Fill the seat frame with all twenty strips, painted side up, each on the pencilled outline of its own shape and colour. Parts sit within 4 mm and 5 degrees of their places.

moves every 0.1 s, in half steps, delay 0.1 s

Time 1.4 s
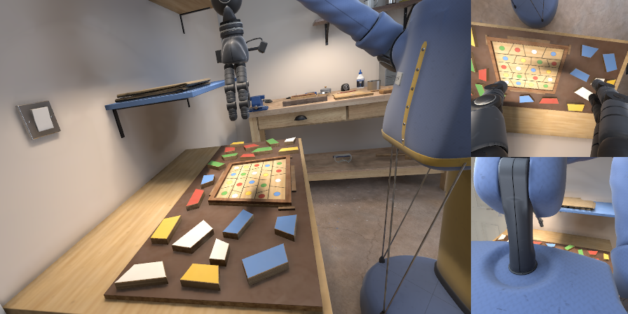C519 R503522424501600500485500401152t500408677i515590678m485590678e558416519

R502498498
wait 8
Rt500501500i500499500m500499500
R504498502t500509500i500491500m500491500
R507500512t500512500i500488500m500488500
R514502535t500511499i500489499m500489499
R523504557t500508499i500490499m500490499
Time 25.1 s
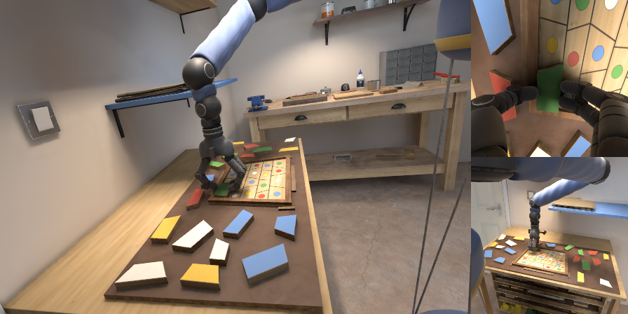C519 R478586431500600500598500481036t500469659i515527660m485527661e528442510

Rt500495500i500505500m500505500
Ri500505500m500505500
Rt500498500
Rt500500499
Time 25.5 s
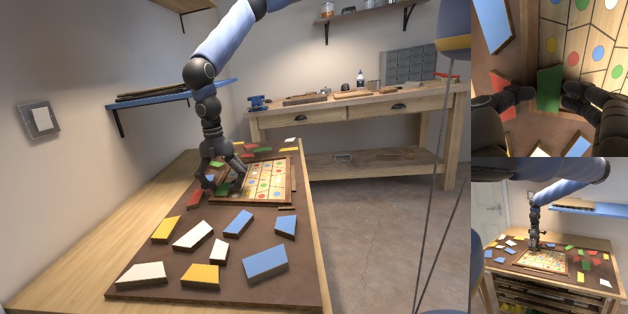C519 R478586431500600500598500481045t500465659i515533660m485533661e528442510

R502492498
R502484498
R500476496m500500499
R501472490500496500500
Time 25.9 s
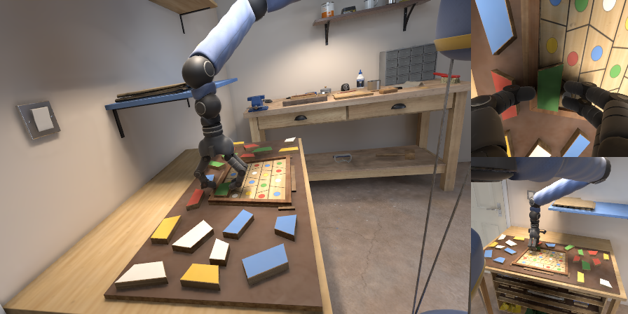C519 R478583431500600500598500481046t500465658i515533660m485533661e528440510

R500476470500486500500
R497486446500474500500
R495494418502460500500e458494433
R494498393502448500500e449494413
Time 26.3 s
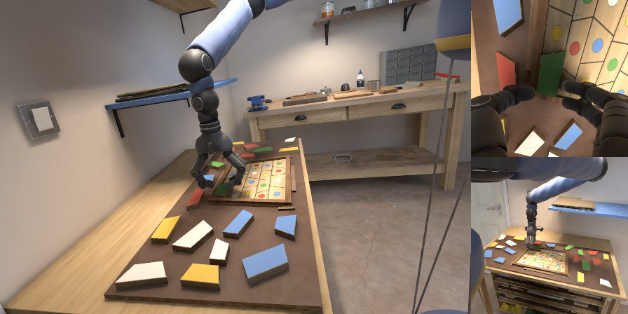C519 R476580418500600500600500505046t500465658i515533660m485533660e523438502

R493496377502440500500e448496401
R492496371500438500500e448496391
R492496371500438500500
R492496371500436502500
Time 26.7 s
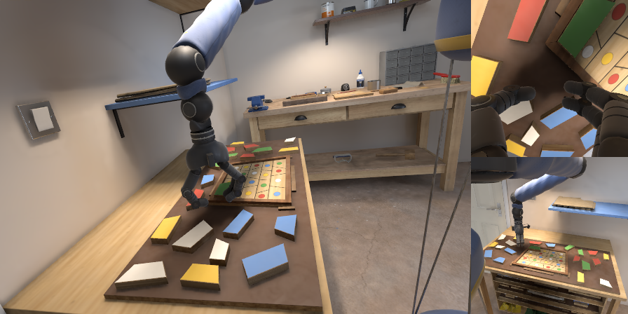C519 R475581394500600500590500544046t500465658i515533660m485533660e511437479

R494496371500436502500
R494496371500436500500e469496378
R494498373500438500500e474492372
R491502375500438500500
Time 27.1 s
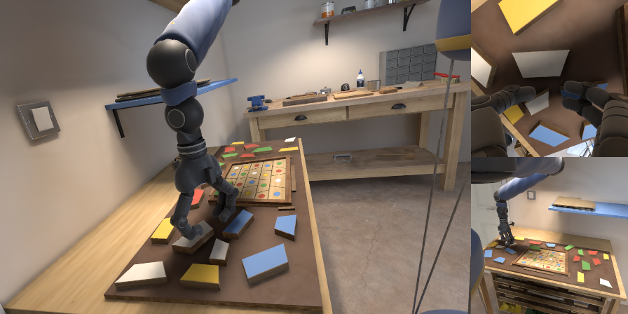C519 R473581367501600500560499580046t500465658i515533660m485533660e505435453

R493508387500444502500
R495510410498456502500
R498510438498470502500
R500508466500484502500
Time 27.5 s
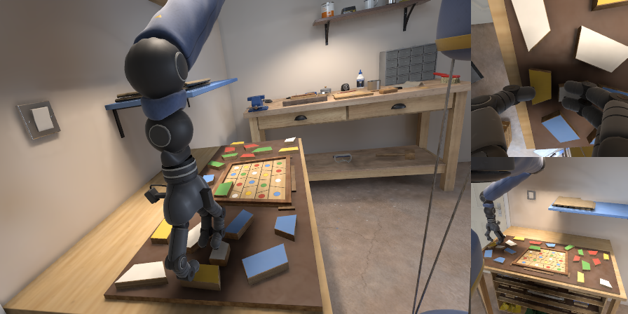C519 R471583347500600500529500596046t500465658i515533660m485533660e503436433

R501504484500494500500
hold
R502498498
hold
